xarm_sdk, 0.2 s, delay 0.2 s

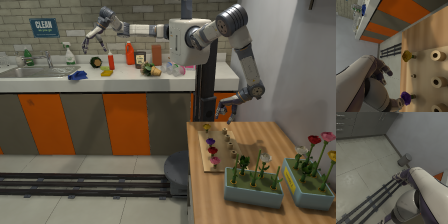R 617 -96 440, 0 0 -100, 100 0 0, 96, tips 15 -12 123, 21 106 124, 4 106 125, -13 107 122, -28 104 102. L 97 514 149, 46 14 -88, -29 96 0, 37, tips 15 -11 124, 15 -82 125, 6 -44 74, -10 -40 66, -21 -39 60. Camera 708 1282 670, -33 -83 -45, -92 38 -2
right.set_servo_cartesian([617.0, -96.4, 440.3, -180.0, 0.0, 90.0])
right.set_gripper_position(850)
right.move_thumb(14.9, -12.0, 123.1)
right.move_index(21.1, 105.6, 124.2)
right.move_middle(3.9, 106.3, 125.3)
right.move_ring(-12.5, 106.7, 121.6)
right.move_little(-28.1, 104.4, 102.2)
left.set_servo_cartesian([97.4, 513.6, 148.8, 179.7, 28.5, -163.3])
left.set_gripper_position(325)
left.move_thumb(15.4, -11.2, 124.4)
left.move_index(14.5, -82.3, 125.2)
left.move_middle(6.2, -43.6, 74.5)
left.move_ring(-9.8, -40.2, 66.5)
left.move_little(-20.9, -39.2, 59.7)

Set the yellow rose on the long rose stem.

right.set_servo_cartesian([617.0, -96.2, 440.2, -180.0, 0.0, 90.0])
left.set_servo_cartesian([92.0, 429.5, 120.0, 180.1, 28.3, -180.2])
left.set_gripper_position(323)
left.move_thumb(15.2, -11.2, 124.4)
left.move_middle(6.2, -43.5, 74.6)
left.move_ring(-9.9, -40.2, 66.6)
left.move_little(-20.6, -39.3, 59.8)
